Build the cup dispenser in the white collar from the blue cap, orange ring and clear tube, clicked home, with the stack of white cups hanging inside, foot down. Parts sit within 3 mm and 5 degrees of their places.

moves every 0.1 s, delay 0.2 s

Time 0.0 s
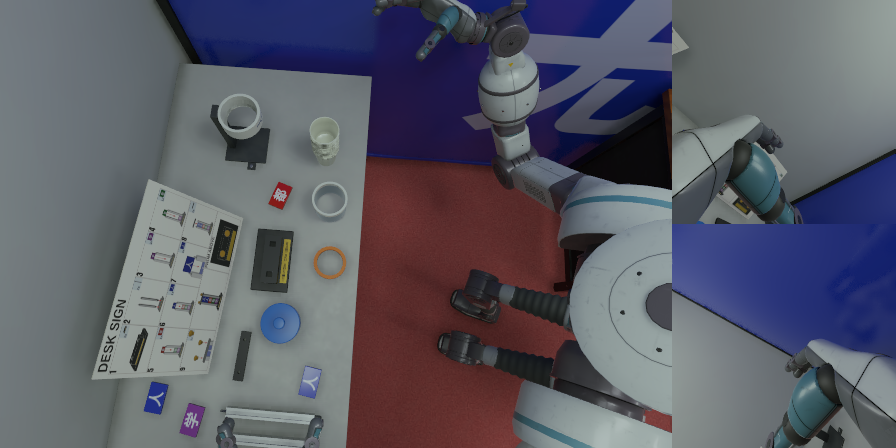C578 R535682396419487443443496582119t521486652i530630654m506630655e637787359 L473671204494494600600496506119t521513652i530370654m506370654e563765112

hold
R500500500
Re501499497 L500501500e502500501
R500501500e502497494 Le505499503
Re503495492 Le507498504
Re503494490 Le508497505
Re504493488 Le510496505
Re504491487 Le512495506
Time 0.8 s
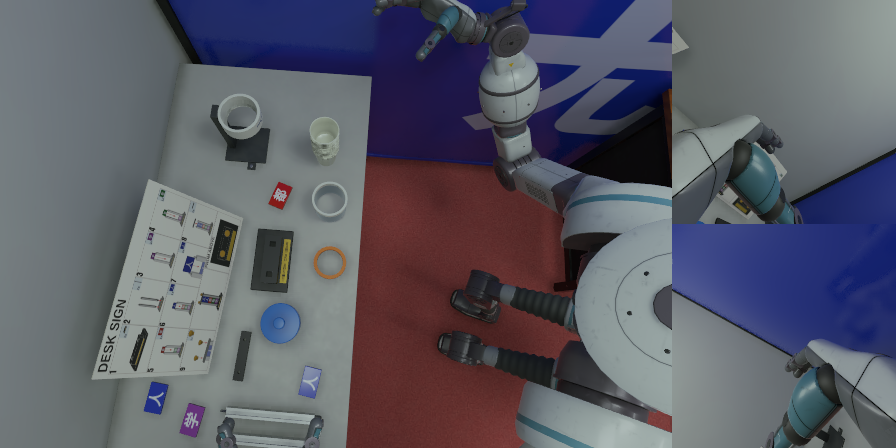C578 R535682396419487443443496582119t521486652i530630654m506630655e638786356 L473671204494494600600496506119t521513652i530370654m506370654e565764114

Re505490485 Le513494507
Re505489484 Le514493508
Re505488484 Le514492508
Re506487484 Le514492508
Re505487484 Le514491508
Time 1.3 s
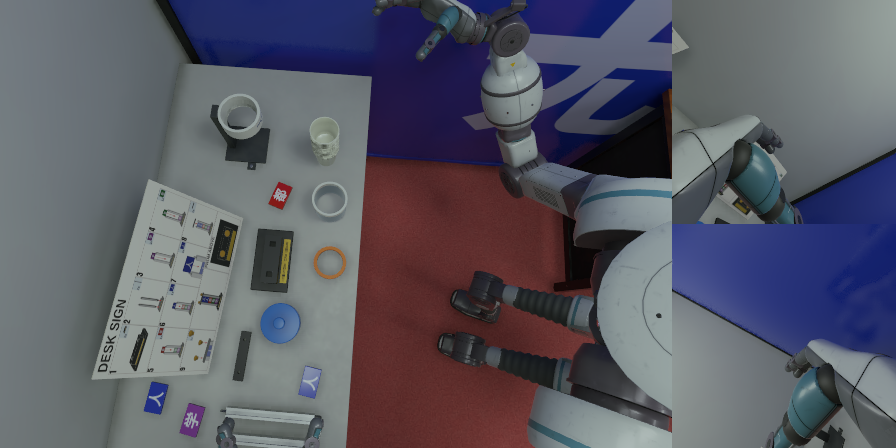C578 R535682396419487443443496582119t521486652i530630654m506630655e640782351 L473671204494494600600496506119t521513652i530370654m506370654e570761116

Re505486485 Le514491508
Re504486485 Le514490507
Re504486485 L499500500e514490507
R500500500e504486486 Le513490507
Re503487488 Le511491507
